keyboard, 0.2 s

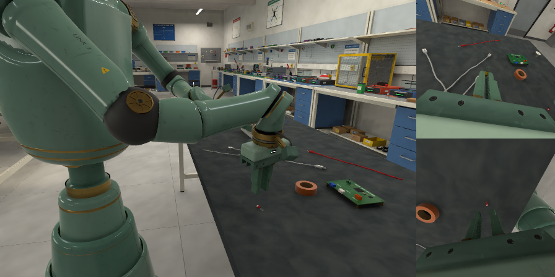R 128 297 577, -3 99 12, -83 4 -56, 20. L 143 223 870, 89 45 -9, -8 -5 -100, 6. Base. Camera 354, 0 29 96, 100 0 0

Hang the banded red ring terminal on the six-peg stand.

R> f3 w1 e1 j2 L> d2 r2 w5 i1 l2 x6
